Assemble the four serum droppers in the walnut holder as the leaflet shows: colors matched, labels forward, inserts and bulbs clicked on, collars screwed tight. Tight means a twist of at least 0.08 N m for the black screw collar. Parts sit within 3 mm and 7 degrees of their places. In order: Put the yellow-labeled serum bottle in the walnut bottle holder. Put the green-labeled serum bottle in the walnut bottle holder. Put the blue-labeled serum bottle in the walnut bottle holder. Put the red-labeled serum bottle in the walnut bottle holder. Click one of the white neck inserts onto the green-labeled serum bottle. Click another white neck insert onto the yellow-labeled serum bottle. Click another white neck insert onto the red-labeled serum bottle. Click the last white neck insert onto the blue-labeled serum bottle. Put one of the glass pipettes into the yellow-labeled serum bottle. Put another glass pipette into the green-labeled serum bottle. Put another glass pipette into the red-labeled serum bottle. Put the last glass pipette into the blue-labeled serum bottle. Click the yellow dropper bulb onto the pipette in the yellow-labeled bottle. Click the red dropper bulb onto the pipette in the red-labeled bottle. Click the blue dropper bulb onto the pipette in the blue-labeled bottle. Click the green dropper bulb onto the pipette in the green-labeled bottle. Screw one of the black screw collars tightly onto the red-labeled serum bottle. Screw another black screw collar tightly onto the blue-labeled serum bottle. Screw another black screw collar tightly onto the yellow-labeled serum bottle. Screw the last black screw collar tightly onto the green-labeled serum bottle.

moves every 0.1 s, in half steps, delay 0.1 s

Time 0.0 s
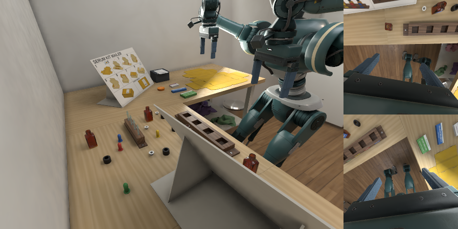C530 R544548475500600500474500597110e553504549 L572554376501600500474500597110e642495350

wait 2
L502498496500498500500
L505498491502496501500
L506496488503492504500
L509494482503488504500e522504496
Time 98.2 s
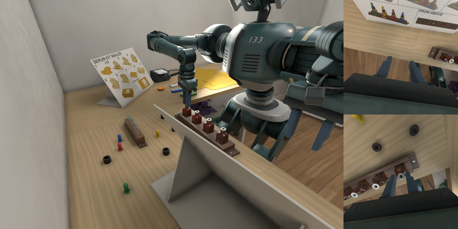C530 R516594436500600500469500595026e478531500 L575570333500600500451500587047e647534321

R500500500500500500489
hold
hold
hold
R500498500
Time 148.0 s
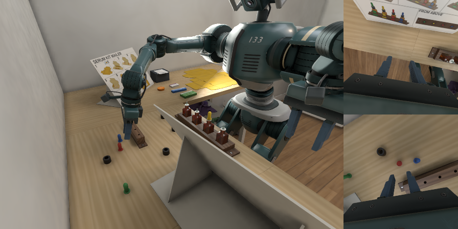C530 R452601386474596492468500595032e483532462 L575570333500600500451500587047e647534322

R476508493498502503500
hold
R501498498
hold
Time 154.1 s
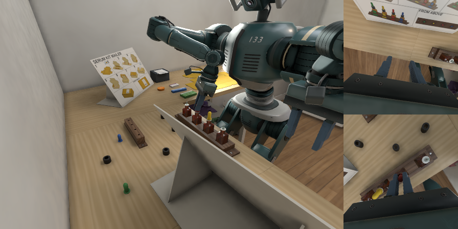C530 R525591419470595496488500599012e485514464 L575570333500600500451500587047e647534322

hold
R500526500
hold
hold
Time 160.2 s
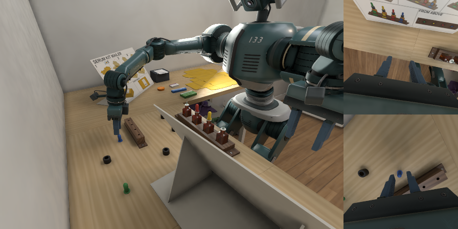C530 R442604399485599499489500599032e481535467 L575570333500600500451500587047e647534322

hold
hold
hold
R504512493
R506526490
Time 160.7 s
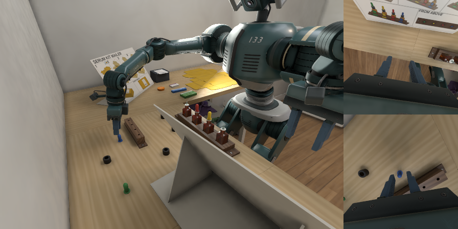C530 R441604399485599499489500599032e481535466 L575570333500600500451500587047e647534322

R504536493
R501538498
R500530500
R500520500
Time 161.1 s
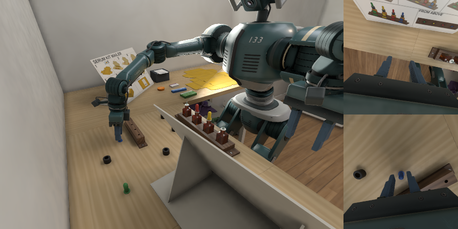C530 R442610397485599499489500599032e482539464 L575570333500600500451500587047e647534322

R500510500
hold
hold
R500500500500500500468
hold
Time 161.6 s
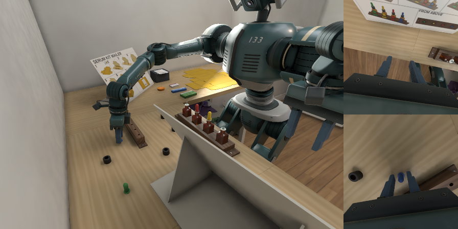C530 R442613397485599499489500599032e482540464 L575570333500600500451500587047e647534322

hold
hold
hold
hold
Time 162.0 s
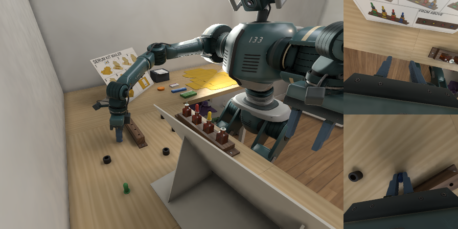C530 R442613397485599499489500599012e482540464 L575570333500600500451500587047e647534322

hold
hold
R500480500
R504458500
R518440509498502499500
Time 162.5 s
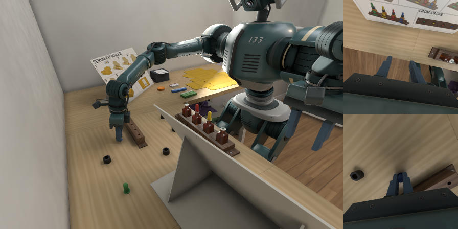C530 R442610397485599499489500599012e482540464 L575570332500600500451500587047e647534322

R535436519500504500500e489448545
R555436529500506500500
R570444536501506498500
R578454541501506498500
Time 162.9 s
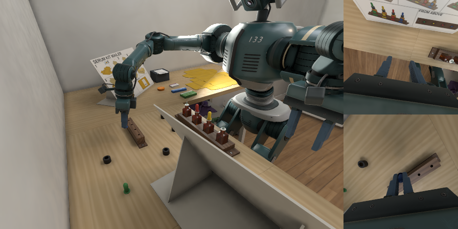C530 R452597402484599498492500600012e479529473 L575570333500600500451500587047e647534322

R583460541501506498500
R586464544501508498500
R587468546501508498500
R588474547500508500500e504472543
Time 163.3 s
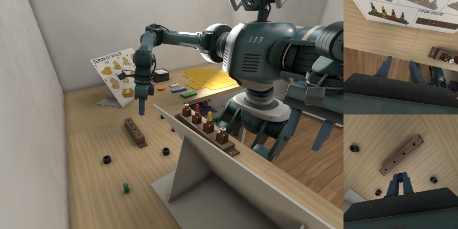C530 R469588412485599499497500600012e479522485 L575570333500600500451500587047e647534322

R589478546500506500500e506474536
R589482546501506498500e505480529
R589486546501508498500e505482526
R591490547501508498500e505484519
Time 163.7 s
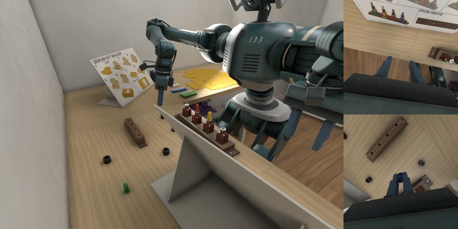C530 R489584422484599500502500600012e480517493 L575570332500600500451500587047e647534322

R591496547501506498500e503488514
R589504546501506498500e503488507
R584512543501506498500
R564516533501504498500
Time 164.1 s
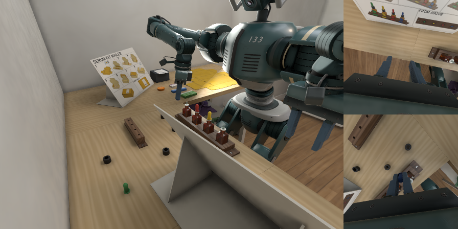C530 R505583431484599501506500600012e481513497 L575570333500600500451500587047e647534322

R543516522
R521512511
hold
hold
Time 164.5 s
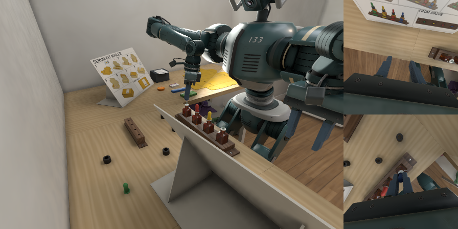C530 R515586436485599501508500600012e480514495 L575570333500600500451500587047e647534322

R500500500
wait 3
R501506498
R501512498
R500516500
R500518500
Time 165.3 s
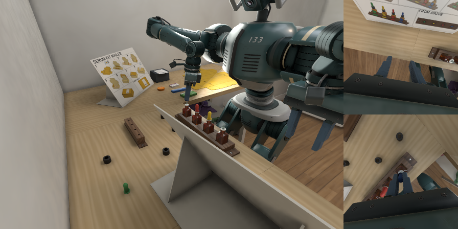C530 R516587436485599502508500600012e480515494 L575570333500600500451500587047e647534322

R500518500
R502520501
R500520500
R500518500
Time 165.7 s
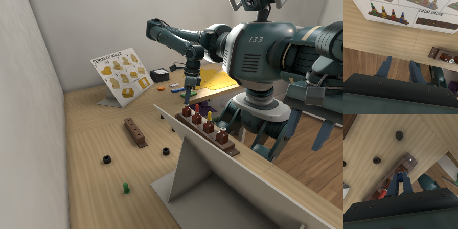C530 R516591436485599501508500600012e479517493 L575570333500600500451500587047e647534322

R500522500
R500524500
R502526501
hold
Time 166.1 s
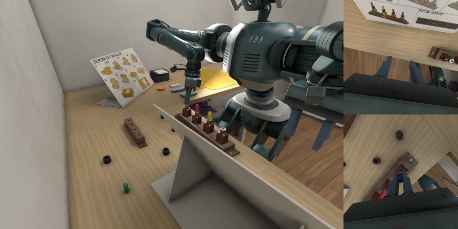C530 R516592436484599501508500600012e479517493 L575570333500600500451500587047e647534322

hold
hold
R500514500
R499504502
R499494502
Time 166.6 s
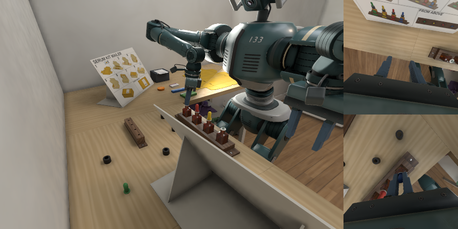C530 R516592436484599501508500600012e479518492 L575570333500600500451500587047e647534322

R500484500
R500476500
R500476500
R500478500e505482503
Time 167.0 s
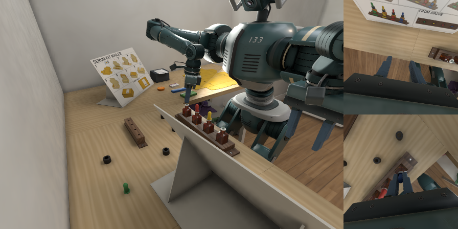C530 R516589436485599501508500600012e480516494 L575570332500600500451500587047e647534322

R500484500500502500500e505482503
R500492500e502494501
R500498500
hold
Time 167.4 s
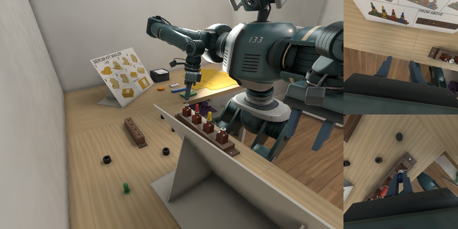C530 R516586436485599501509500600012e480514494 L575570332500600500451500587047e647534322

hold
hold
R500508500
R500516500
R500522500
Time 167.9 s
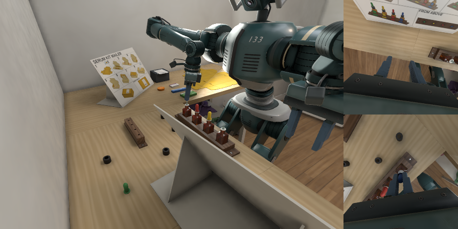C530 R516587436485599502509500600012e480514494 L575570333500600500451500587047e647534322

R500524500
R500522500
R500516500
R500508500
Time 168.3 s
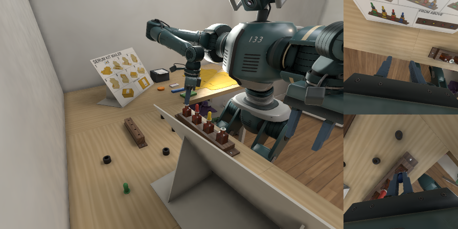C530 R516592436485599502509500600012e479517493 L575570333500600500451500587047e647534322

R500502500500500500515
hold
hold
hold
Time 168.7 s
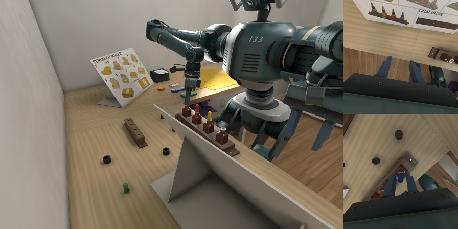C530 R516592436485599502509500600027e479518493 L575570333500600500451500587047e647534322

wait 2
R500478500500500500505
R500458500
R498452496499498502500
R489458491501494503500e507474507
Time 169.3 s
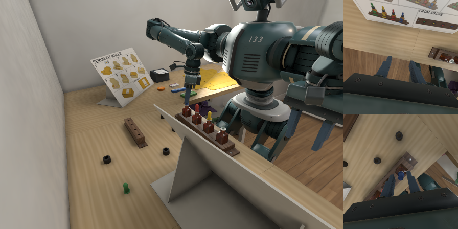C530 R516589436485599502509500600032e480515494 L575570333500600500451500587047e647534322

R466472475501488506500e507480497
R445486456501482510500e503488488
R432500439499476513500
R426508426499472516500
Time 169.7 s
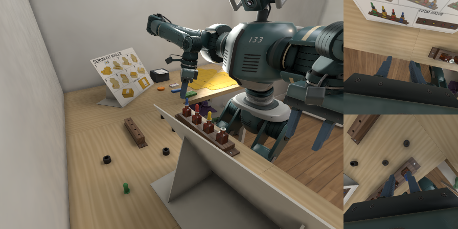C530 R509581431481598500500500600032e481511494 L575570333500600500451500587047e647534322

R427514420498470518500
R432516416497468517500
R439518416496468518500
R444520416494468517500
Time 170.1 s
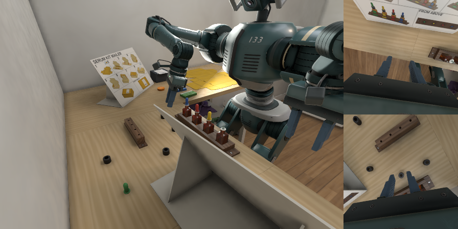C530 R494584414470595494478500598032e480514485 L575570332500600500451500587047e647534322

R448520416494468517500
R452520414492468516500e505514454
R457520413490468517500
R461522410490466517500
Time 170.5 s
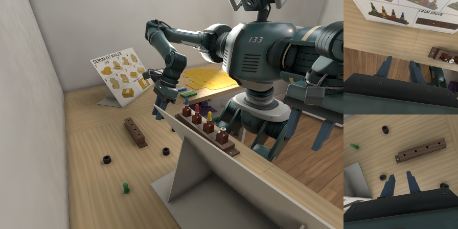C530 R482588395462590482456500590032e481517475 L575570333500600500451500587047e647534322

R464522410491466515500
R466522406489468514500
R468522403487468513500
R471524402487466513500
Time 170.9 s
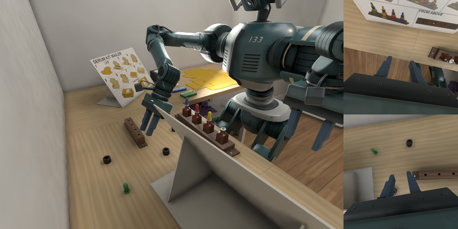C530 R474593376458584465436499576032e482523465 L575570333500600500451500587047e647534322

R473524399485466512500
R475524395484468511500
R477524396485470509500
R478522402488472509500
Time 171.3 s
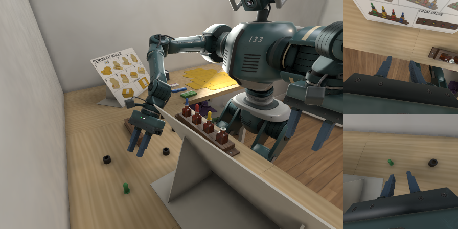C530 R468598354462576448419500559032e486532454 L575570333500600500451500587047e647534322

R480518422489478507500
R483514447491486504500
R490508475494494501500
hold
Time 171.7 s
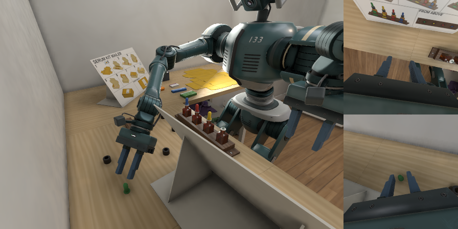C530 R463602337468570437411500545032e494542443 L575570332500600500451500587047e647534322

R501500498
hold
hold
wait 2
R505514496
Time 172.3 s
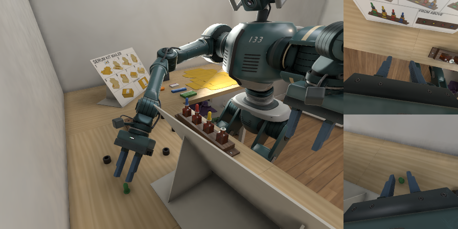C530 R463602336468569436410500544032e494543442 L575570333500600500451500587047e647534322

R508528491
R505538491
R501538498
R499530502
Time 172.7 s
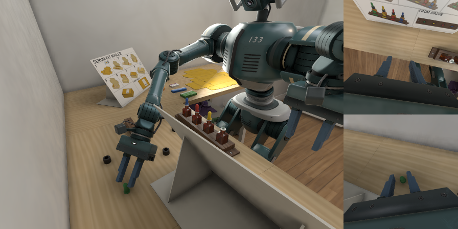C530 R464607334468569436410500544032e496546440 L575570332500600500451500587047e647534322

R499520502
R500510500
hold
hold
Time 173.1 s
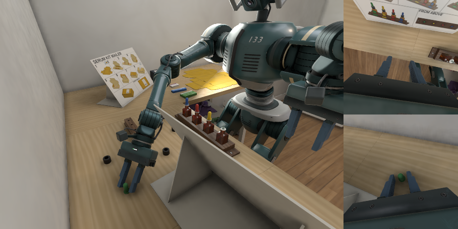C530 R464612335468569435410500544032e498549440 L575570333500600500451500587047e647534322

R500500500500500500468
hold
hold
hold
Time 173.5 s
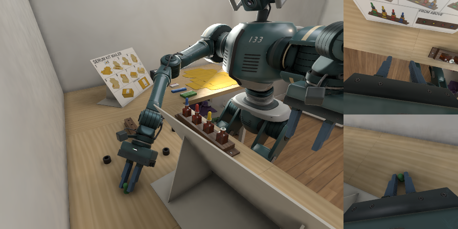C530 R464612335468569435410500544014e498549440 L575570333500600500451500587047e647534322

hold
hold
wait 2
R502484501500498500500
R501468506
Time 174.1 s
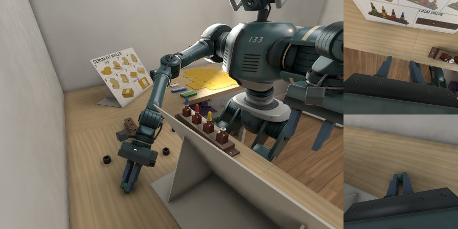C530 R464612335468569435410500544012e498549440 L575570333500600500451500587047e647534322

R504458528500494500500
R511456551500488500500
R520456574500482500500
R534458586501478498500
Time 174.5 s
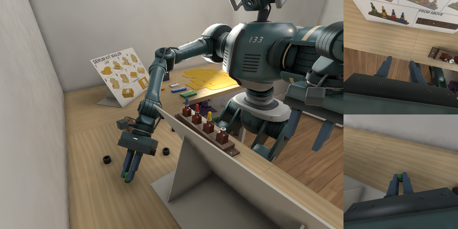C530 R465604340471569434408500540012e490542448 L575570332500600500451500587047e647534322

R545460591501476498500
R554462587500476500500
R566464580500476500500
R575466572501474498500
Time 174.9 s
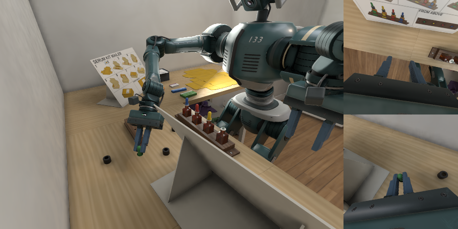C530 R474595360482569430403500524011e480532469 L575570333500600500451500587047e647534322

R586468562501474498500e493466561
R593472555500474500500e499466544
R600474543500474500500e501474529
R606476535503472499500e501482517
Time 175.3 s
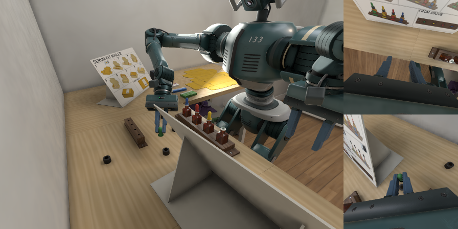C530 R492588374495569428400500506012e478525483 L575570333500600500451500587047e647534322

R609478525503474499500e503486499
R613482515500474500500e503486488
R613488506500474500500
R613492504500476500500
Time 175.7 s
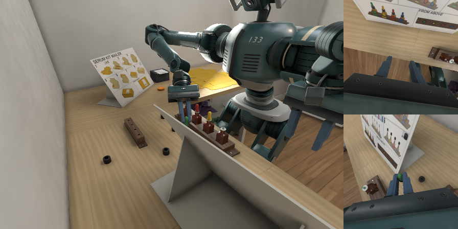C530 R515583380509570429401500487012e479522484 L575570333500600500451500587047e647534322

R613500504500478500500
R606508504501480498500
R580512507499486497500
R555514510498490499500
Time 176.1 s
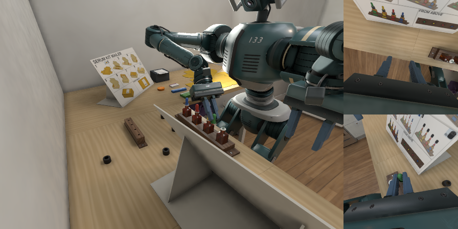C530 R539583381521570432404500471012e480523474 L575570333500600500451500587047e647534321

R526508507
R508502502
hold
hold
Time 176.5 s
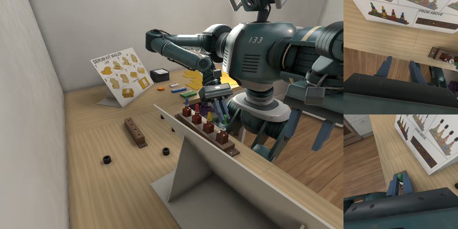C530 R546584383524569432406500466012e480527471 L575570333500600500451500587047e647534322

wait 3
R502506501
R502512501
R502516501
R500516500
R500518500
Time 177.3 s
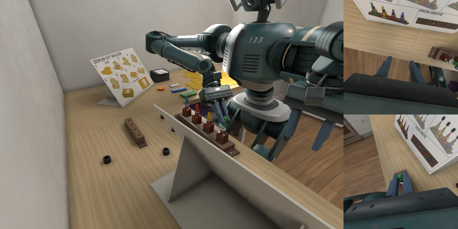C530 R546586383524569432406500466012e480529470 L575570333500600500451500587047e647534321

R502518501
R501526503
R500520500
R499518502
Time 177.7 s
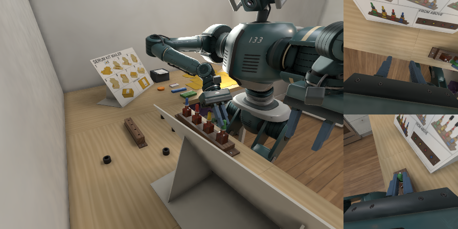C530 R547590383524569432406500466012e480532470 L575570332500600500451500587047e647534322

R499526502
R499530502
R498534503
hold
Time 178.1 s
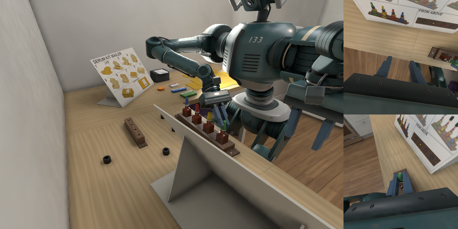C530 R547590383525567430406499466012e480535471 L575570333500600500451500587047e647534322

hold
hold
R498518499
R498508499
